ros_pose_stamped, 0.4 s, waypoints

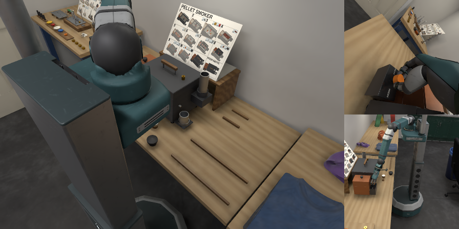R 457 506 880, 23 -8 -97, 34 94 0, 20, tips 15 29 124, 22 64 125, 4 65 125. Base. Camera -205 -395 1658, 54 47 -70, 66 -75 1
pose: {position: {x: 0.4565, y: 0.5059, z: 0.8799}, orientation: {x: 0.174, y: 0.977, z: -0.022, w: 0.121}}
gripper: {position: 0.0205}
thumb: {thumb_x: 0.0149, thumb_y: 0.0292, thumb_z: 0.1241}
index: {index_x: 0.0216, index_y: 0.0642, index_z: 0.1253}
middle: {middle_x: 0.0038, middle_y: 0.0652, middle_z: 0.1252}
base: {forward: 0.0000, left: 0.0000, turn_left: 0.000}

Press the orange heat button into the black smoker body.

pose: {position: {x: 0.4571, y: 0.5068, z: 0.8699}, orientation: {x: 0.174, y: 0.977, z: -0.022, w: 0.121}}
gripper: {position: 0.0058}
thumb: {thumb_x: 0.0199, thumb_y: 0.0602, thumb_z: 0.1121}
index: {index_x: 0.0199, index_y: 0.0433, index_z: 0.1173}
middle: {middle_x: 0.0046, middle_y: 0.0534, middle_z: 0.1209}
base: {forward: -0.0001, left: 0.0000, turn_left: 0.000}
